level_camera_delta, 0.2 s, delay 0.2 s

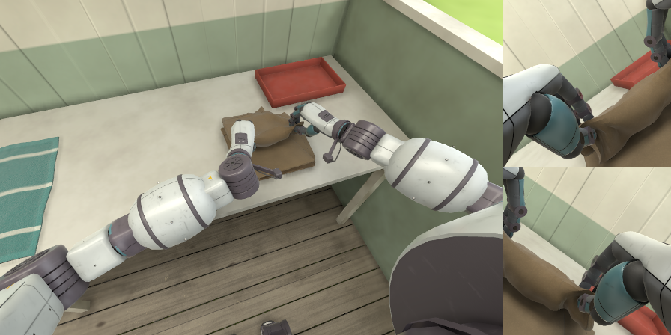R 159 593 574, -30 84 45, -47 -55 70, 2, tips 24 51 151, 31 73 154, 6 73 154. L -23 596 510, -4 84 54, 5 54 -84, 2, tips 23 -51 151, 30 -74 154, 6 -72 154. Base. Head -18 56. Camera 708, 0 83 56, 100 0 0

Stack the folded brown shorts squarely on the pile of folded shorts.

R510523473503500502498t502528487i498477490m500489495 L511521473503500500498t503473487i499522491m501510495 B500500500
